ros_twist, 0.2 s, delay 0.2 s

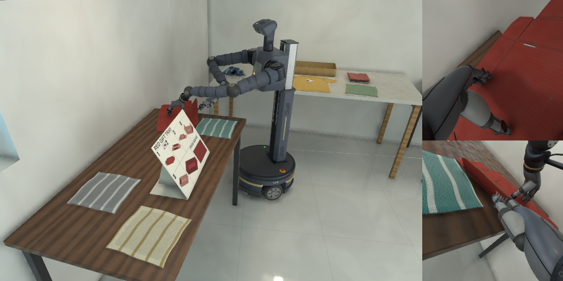R 481 48 795, 16 19 -97, 94 26 20, 30, tips 56 104 74, 27 143 97, 4 153 102, -18 141 102, -40 123 85. L 732 38 799, 2 -1 -100, -85 53 -2, 96, tips 16 11 123, 21 -106 124, 4 -107 125, -13 -107 121, -28 -104 102. Base. Camera 919 1998 1703, -19 -85 -50, -97 22 -1

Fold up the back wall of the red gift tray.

right_twist: {linear: {x: 0.000, y: 0.000, z: 0.000}, angular: {x: 0.00, y: 0.00, z: 0.00}}
right_gripper: {position: 0.030}
right_thumb: {thumb_x: 0.000, thumb_y: 0.000, thumb_z: 0.000}
right_index: {index_x: 0.000, index_y: 0.000, index_z: 0.000}
right_middle: {middle_x: 0.000, middle_y: 0.000, middle_z: 0.000}
right_ring: {ring_x: 0.000, ring_y: 0.000, ring_z: 0.000}
right_little: {little_x: 0.000, little_y: 0.000, little_z: 0.000}
left_twist: {linear: {x: 0.001, y: -0.005, z: -0.029}, angular: {x: 0.00, y: 0.00, z: 0.00}}
left_gripper: {position: 0.096}
left_thumb: {thumb_x: 0.000, thumb_y: 0.000, thumb_z: 0.000}
left_index: {index_x: 0.000, index_y: 0.000, index_z: 0.000}
left_middle: {middle_x: 0.000, middle_y: 0.000, middle_z: 0.000}
left_ring: {ring_x: 0.000, ring_y: 0.000, ring_z: 0.000}
left_little: {little_x: 0.000, little_y: 0.000, little_z: 0.000}
cmd_vel: {linear: {x: 0.000, y: 0.000}, angular: {z: 0.00}}
